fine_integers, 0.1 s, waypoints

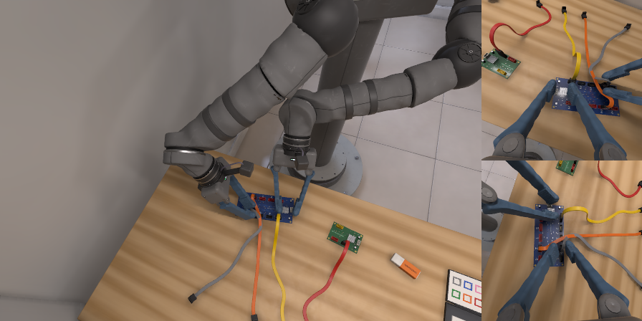R 550 -374 36, 22 44 -87, 97 -7 22, 14. L 547 -273 22, 66 -15 -74, -22 -97 0, 24. Camera 797 -342 725, -49 -6 -87, 4 100 -9
54951,-37417,3562,-20565,-20248,-7290,1390,54705,-27262,2171,28364,-3222,11025,2420

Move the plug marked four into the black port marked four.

55141,-37424,3269,-21882,-19602,-5232,1301,54539,-27142,368,28637,-3418,10780,0
